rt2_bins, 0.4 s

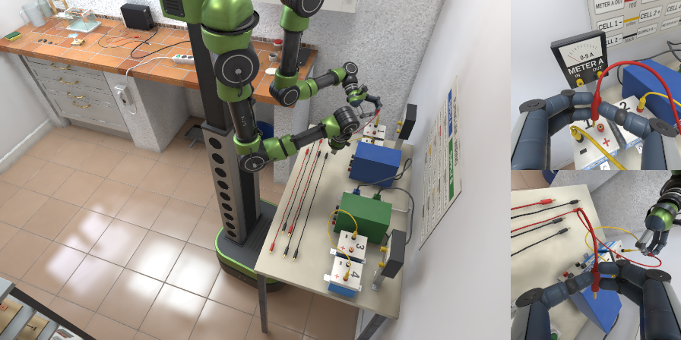R 336 137 218, -3 73 -68, 19 67 72, 4, tips 0 -11 127, 12 11 130, -12 10 130. L 417 368 213, 92 -14 -37, -24 -94 -25, 5, tips 0 11 126, 12 -11 130, -12 -11 130. Base. Camera 531 -876 1180, -34 56 -76, 87 48 -4

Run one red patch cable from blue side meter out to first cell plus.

0 171 192 129 136 115 151 255 128 128 128 128 128 128 128 128 128 133 130 117 103 95 152 255 128 128 128 128 128 128 128 128 128 128 128 128
